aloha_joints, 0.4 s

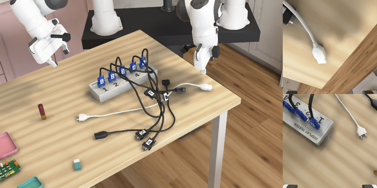R joints -46 30 37 98 13 55 -91, 725 -461 997, 15 45 -88, 94 -34 -1, 79. L joints 31 34 -12 93 -2 55 -92, 704 137 919, 2 15 -99, -91 41 4, 80. Camera 2045 -57 1852, -78 -5 -63, -2 100 -6
[0.541, 0.594, -0.210, 1.631, -0.036, 0.956, -1.606, 1.00, -0.807, 0.522, 0.646, 1.716, 0.226, 0.962, -1.583, 0.99]

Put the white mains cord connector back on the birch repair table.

[0.615, 0.758, -0.272, 1.527, -0.095, 0.932, -1.327, 0.69, -0.807, 0.522, 0.646, 1.716, 0.226, 0.962, -1.582, 0.99]
